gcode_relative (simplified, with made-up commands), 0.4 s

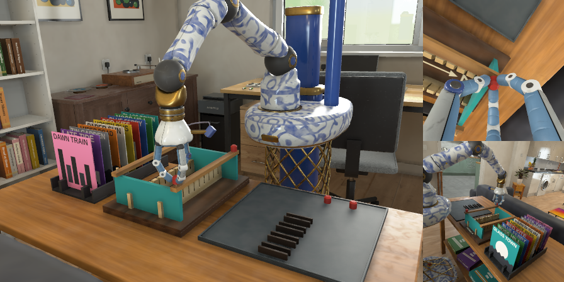R 625 -36 146, 0 0 -100, 100 1 1, 14, tips 0 -14 146, 13 7 146, -14 8 146. Base. Camera 1284 512 502, -79 -53 -30, -54 84 -4

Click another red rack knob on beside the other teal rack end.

G91 G1 X0.1 Y0.1 Z-2.1 A0.0 B0.0 C0.0 S0.0
M100 (thumb) 0.0 2.3 -1.9
M100 (index) -3.0 -0.8 -2.0
M100 (middle) 3.0 -1.8 -2.9
